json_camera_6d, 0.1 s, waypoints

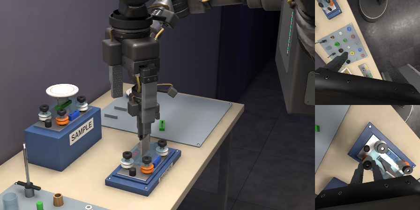R -40 91 1407, -1 91 41, 46 37 -81, 24. L -44 -4 817, -1 91 41, 49 36 -79, 110. Camera 728, 1 -91 -41
{"right": {"position": [-0.040, 0.091, 1.407], "rotation": [0.889, -0.176, 0.423, 0.458, 0.367, -0.809], "gripper": 0.024}, "left": {"position": [-0.044, -0.004, 0.817], "rotation": [0.874, -0.190, 0.447, 0.486, 0.363, -0.795], "gripper": 0.110}}

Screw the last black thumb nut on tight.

{"right": {"position": [-0.041, 0.090, 1.406], "rotation": [0.889, -0.176, 0.424, 0.459, 0.366, -0.809], "gripper": 0.034}, "left": {"position": [-0.045, -0.004, 0.817], "rotation": [0.874, -0.189, 0.447, 0.486, 0.363, -0.795], "gripper": 0.110}}
